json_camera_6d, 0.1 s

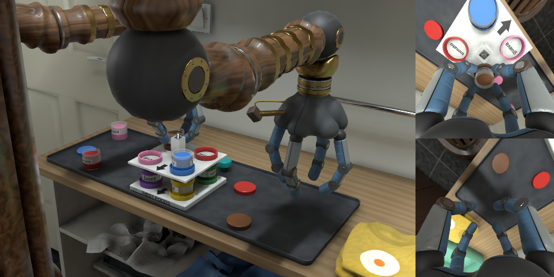R 189 81 952, -1 92 40, 58 -32 75, 61, tips 0 -40 179, 41 0 179, 0 41 179, -41 0 179. L -80 -15 1178, -1 92 39, -58 31 -75, 55, tips 0 38 178, 38 0 179, 0 -37 178, -37 0 178. Base. Camera 571, 1 -92 -39
{"right": {"position": [0.189, 0.081, 0.952], "rotation": [-0.817, -0.234, 0.527, 0.576, -0.319, 0.752], "gripper": 0.061, "thumb": [0.000, -0.040, 0.179], "index": [0.041, 0.000, 0.179], "middle": [0.000, 0.041, 0.179], "ring": [-0.041, 0.000, 0.179]}, "left": {"position": [-0.080, -0.015, 1.178], "rotation": [0.815, 0.236, -0.529, -0.579, 0.313, -0.753], "gripper": 0.055, "thumb": [0.000, 0.038, 0.178], "index": [0.038, 0.000, 0.179], "middle": [0.000, -0.037, 0.178], "ring": [-0.037, 0.000, 0.178]}, "base": [0.000, 0.000, 0.000]}

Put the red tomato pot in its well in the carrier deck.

{"right": {"position": [0.189, 0.081, 0.952], "rotation": [-0.817, -0.233, 0.527, 0.576, -0.319, 0.752], "gripper": 0.062, "thumb": [0.000, -0.040, 0.179], "index": [0.040, 0.000, 0.179], "middle": [0.000, 0.040, 0.179], "ring": [-0.040, 0.000, 0.179]}, "left": {"position": [-0.080, -0.019, 1.177], "rotation": [0.815, 0.236, -0.529, -0.579, 0.313, -0.753], "gripper": 0.057, "thumb": [0.000, 0.040, 0.178], "index": [0.040, 0.000, 0.179], "middle": [0.000, -0.039, 0.178], "ring": [-0.039, 0.000, 0.178]}, "base": [0.000, 0.000, 0.000]}
